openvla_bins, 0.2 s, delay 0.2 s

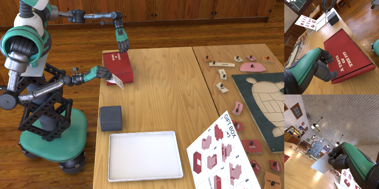R -182 -103 1486, 88 28 38, 46 -70 -54, 0, tips 16 45 123, 24 54 125, 3 55 125, -12 49 120, -28 53 110. L -146 -302 1799, 3 74 68, -26 -65 72, 36, tips 15 -21 124, 21 -72 125, 4 -72 125, -12 -73 121, -27 -75 109. Base. Camera 1892, -1 -75 -66

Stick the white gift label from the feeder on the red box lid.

132 105 154 128 127 127 0 128 128 128 128 128 128 128 128 128 128 127 128 128 128 128 128 128 128 128 128 128 95 128 128 128 128 128 128 128 128 128 128 128 128 128 128 128 128 128 128
